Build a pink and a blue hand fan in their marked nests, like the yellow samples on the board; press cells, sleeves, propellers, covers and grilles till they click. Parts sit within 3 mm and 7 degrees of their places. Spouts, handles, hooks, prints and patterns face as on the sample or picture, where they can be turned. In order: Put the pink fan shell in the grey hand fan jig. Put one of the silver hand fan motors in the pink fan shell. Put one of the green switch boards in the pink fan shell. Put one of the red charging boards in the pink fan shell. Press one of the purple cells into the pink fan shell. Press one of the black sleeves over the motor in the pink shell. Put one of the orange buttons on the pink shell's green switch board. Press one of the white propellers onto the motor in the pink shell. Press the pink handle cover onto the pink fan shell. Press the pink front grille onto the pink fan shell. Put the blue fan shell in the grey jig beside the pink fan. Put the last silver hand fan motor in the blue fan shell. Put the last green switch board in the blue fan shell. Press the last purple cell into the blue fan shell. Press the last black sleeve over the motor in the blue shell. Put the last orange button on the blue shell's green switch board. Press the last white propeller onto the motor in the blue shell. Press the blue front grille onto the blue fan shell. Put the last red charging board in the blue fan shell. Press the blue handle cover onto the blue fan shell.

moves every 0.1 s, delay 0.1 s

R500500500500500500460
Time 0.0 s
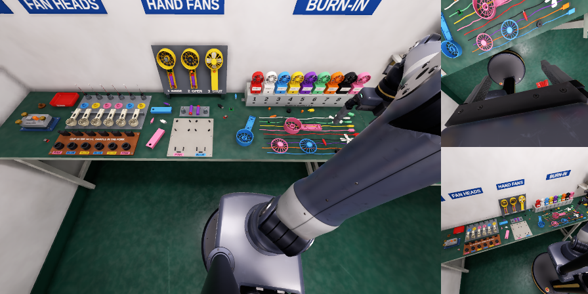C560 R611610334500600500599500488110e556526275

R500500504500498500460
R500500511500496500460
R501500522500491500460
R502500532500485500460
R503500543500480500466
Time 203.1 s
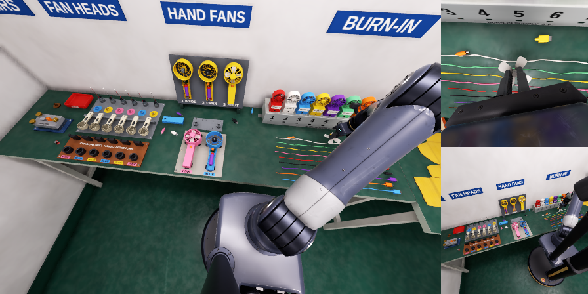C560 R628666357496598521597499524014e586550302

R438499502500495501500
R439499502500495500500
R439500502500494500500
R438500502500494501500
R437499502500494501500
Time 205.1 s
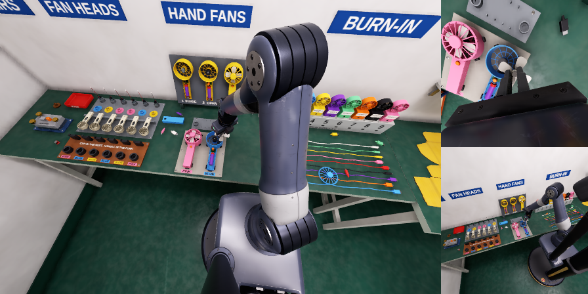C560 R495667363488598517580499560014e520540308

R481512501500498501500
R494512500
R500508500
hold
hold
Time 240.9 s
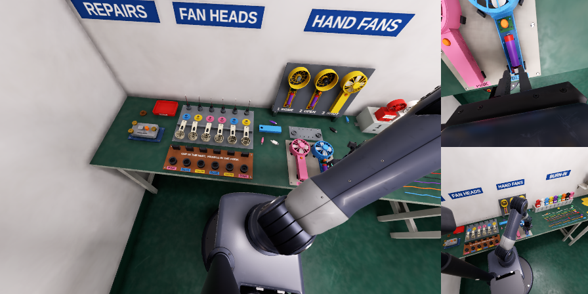C560 R619671313501600500600499502029e584541288

R473485535500477500500
R466493544500473501500
R463498549500471501500
R461500551500471500500
R461500551501470500500
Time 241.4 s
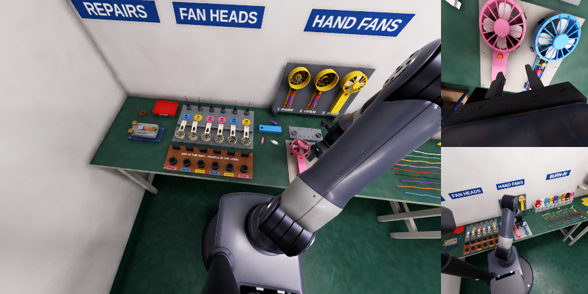C560 R602668336501600499588500547047e572540299

R461500550501470501500
R462500550500471501500
R461500551500470500500
R461501551501470500500
R463501548501471501500
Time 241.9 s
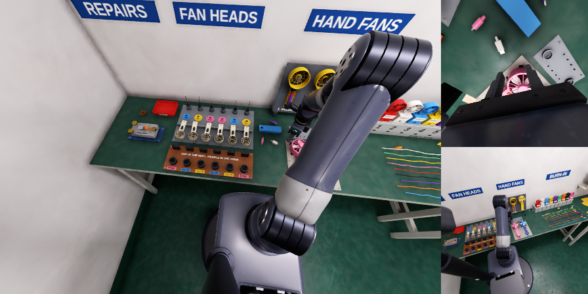C560 R581668364501600500549500587047e561545313

R465503545501473501500
R471509537501477501500
R479514527500482500500
R489516514500489500500
R496515505501494500500
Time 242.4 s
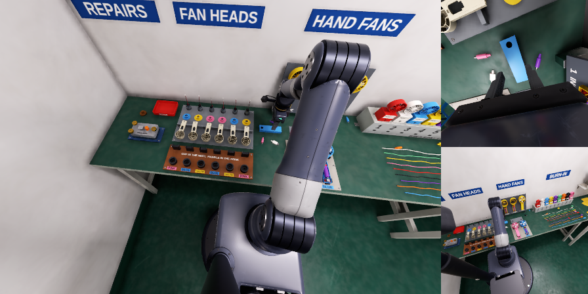C560 R567674381500600499512501599047e555554324

R500508500
hold
hold
R501500499
hold
hold
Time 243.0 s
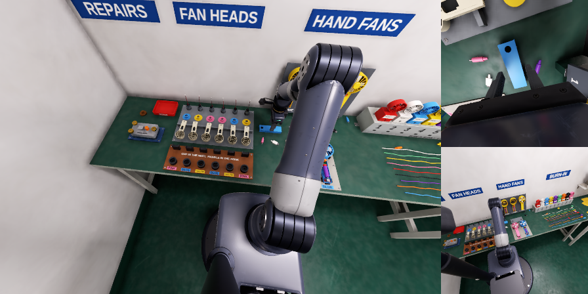C560 R567676382500600500511500599047e555555326

hold
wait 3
R500504499
R500509499
R500513499
R500514499
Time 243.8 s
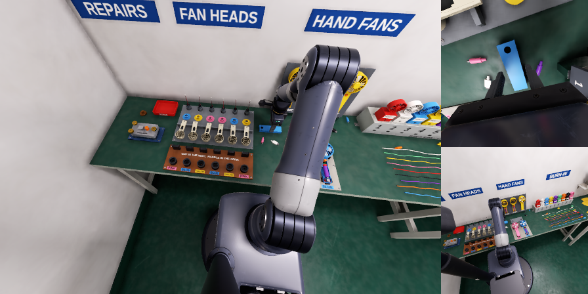C560 R567680382500600500511500599047e555558327

R500512499
R500508499
R500503499
hold
R500499499500500500482
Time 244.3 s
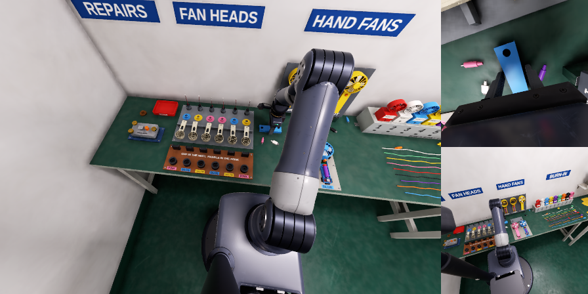C560 R567684381500600500511500599047e556560329

hold
hold
hold
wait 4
R501499499
hold
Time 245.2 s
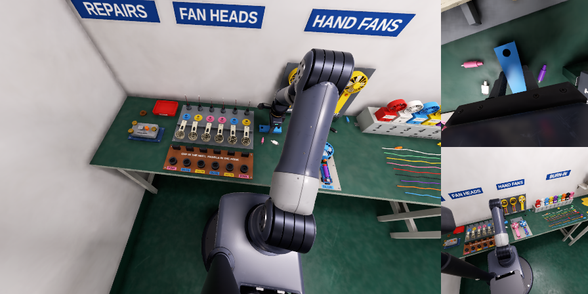C560 R567684381500600500511500599035e556560329

hold
hold
R500491499
R501482498
R504472495500505501500
R508465491500511501500
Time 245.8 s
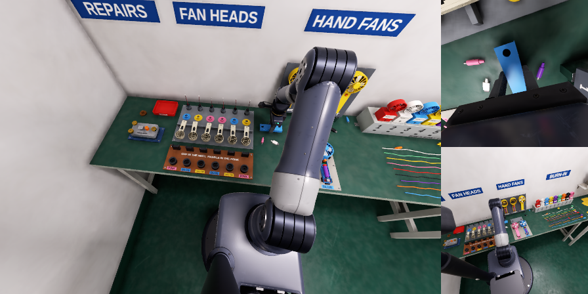C560 R568679381500600500512500599035e556555325

R514468484500516500500
R522475476500521500500
R531486467500525500500
R538493459500528500500
R542498454499530500500
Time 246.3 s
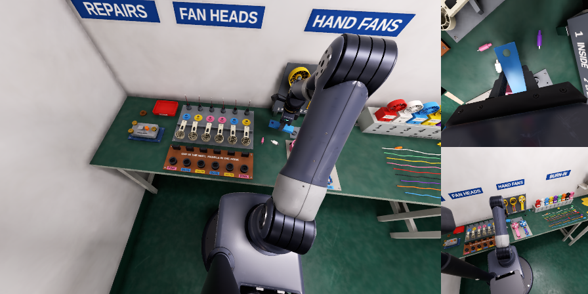C560 R579666369500600501548500588035e561545313

R543499453499532500500
R543499454500532499500
R543499454500531499500
R543500453499532500500
R543500453499532500500
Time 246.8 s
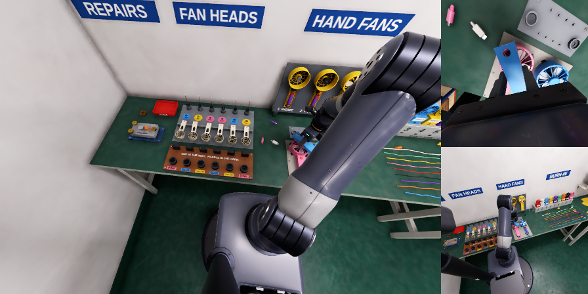C560 R603666344500600501589500546035e573541300

R542500455499531499500
R539501459500528499500
R531504467500523500500
R523507475499517500500
R513511486499510499500
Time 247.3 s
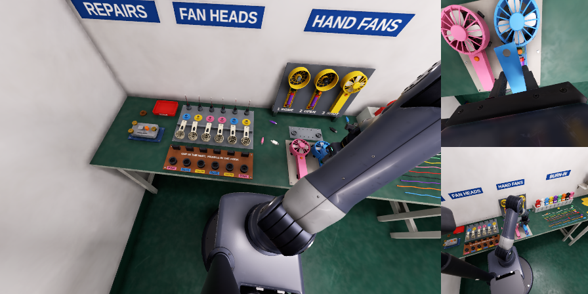C560 R622667322499600501600501495035e584541291

R505512495500505499500
R501508499500502500500
hold
hold
hold
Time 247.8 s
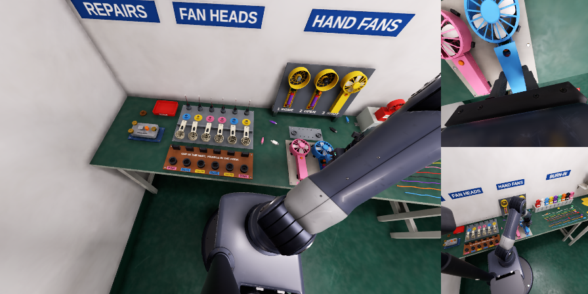C560 R625671320500600500599500488035e586543291

hold
hold
R498500500
hold
hold
R500499500
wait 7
R498501500
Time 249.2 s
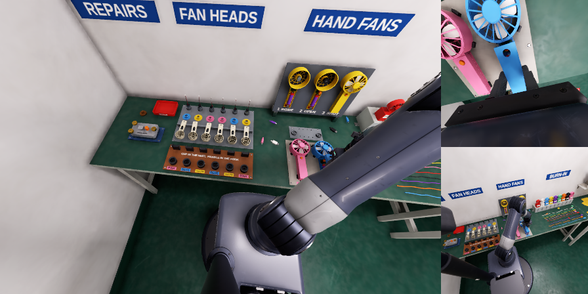C560 R625671320500600500599500488035e586543291

R496503499
R497504499500501500500
R499504500
R499505500
R499505500
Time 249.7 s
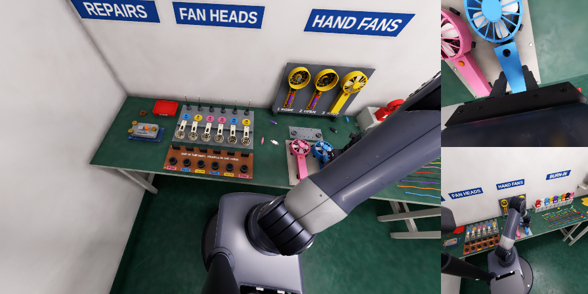C560 R624674320500600500599500487035e587544292

R500504499
R500504499
R500505500
R499505500
R500505500
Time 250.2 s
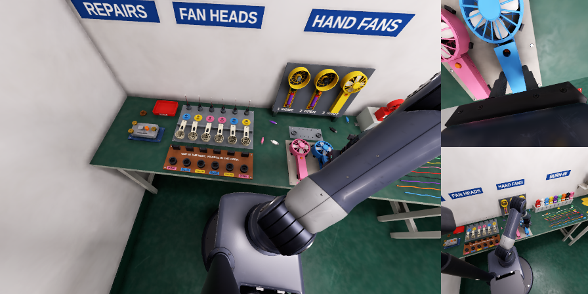C560 R624676320500600500599500487035e588546293

R500504499
R500504500
R499505501
R500505501
R500505500
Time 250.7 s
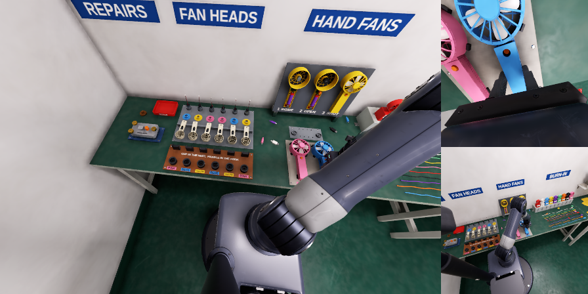C560 R624679320500600500599500487035e590548295

R500504500
R500504500
R500505500
R499505500
R499505499
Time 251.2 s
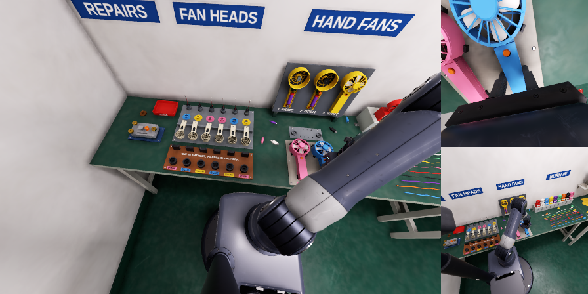C560 R624681321500600500599500487035e591549296

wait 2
R499508499500500500492
R499510499
R499512499
R499514499
hold
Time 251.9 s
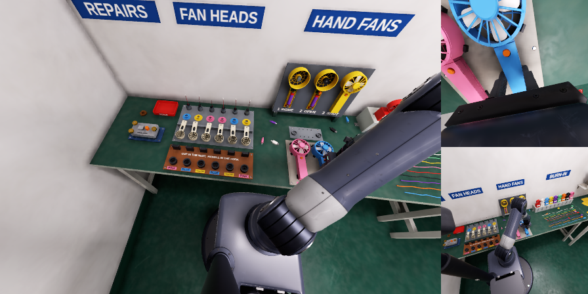C560 R624681321500600500599500487035e592549296

hold
R499510499
R499507499
R499503499
R499500499500500500510
R499500499500500500507
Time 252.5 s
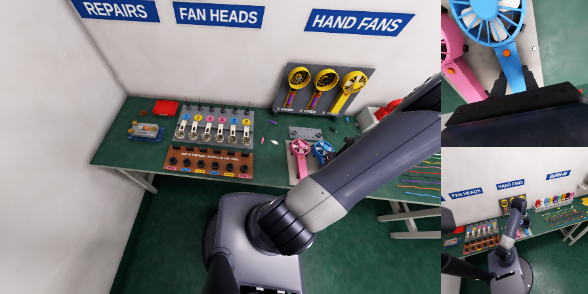C560 R624681320500600500599500487035e591549295

hold
R500499500
R500498500
R500492500
R500484500
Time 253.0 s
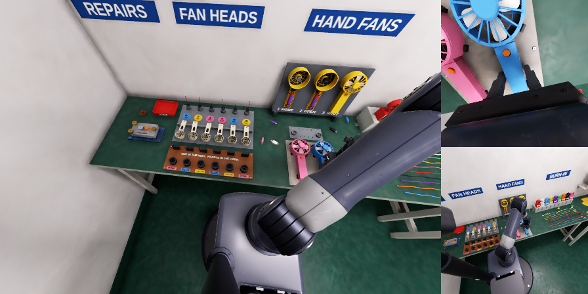C560 R624680320500600500599500487042e590548295

R499473500
R498463501500500500538
R497454503
R495449505
R492456509
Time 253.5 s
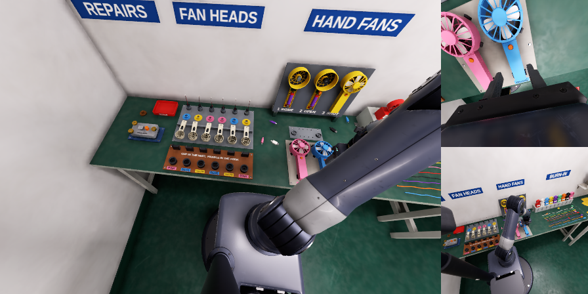C560 R622659322500600500599500487063e578537287

R490465512
R490481513
R491491511
R495497506
hold
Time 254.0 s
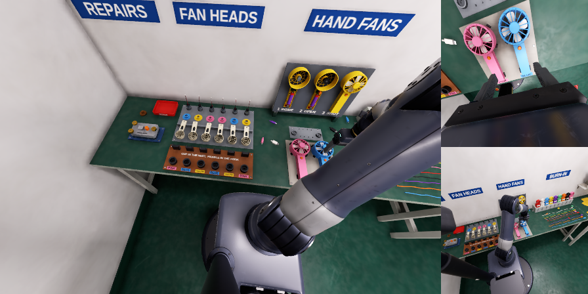C560 R618648327500600500599500487080e571533286

R500500500
hold
hold
hold
hold
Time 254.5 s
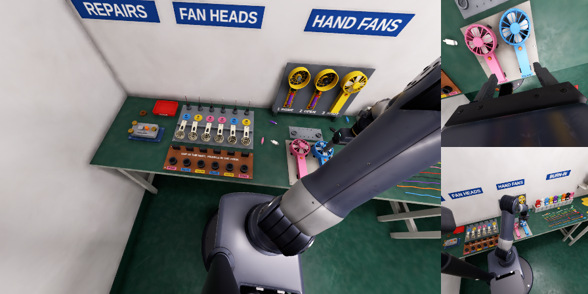C560 R618649328500600500599500487080e571533286

hold
hold
hold
hold
hold
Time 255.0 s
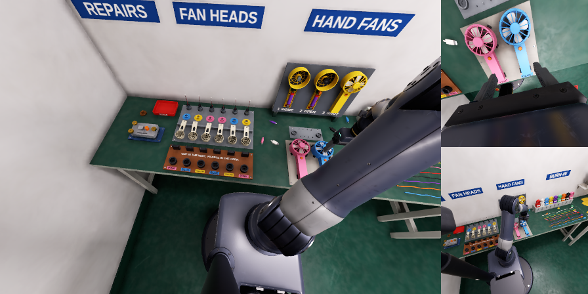C560 R618649328500600500599500487080e572533286

done
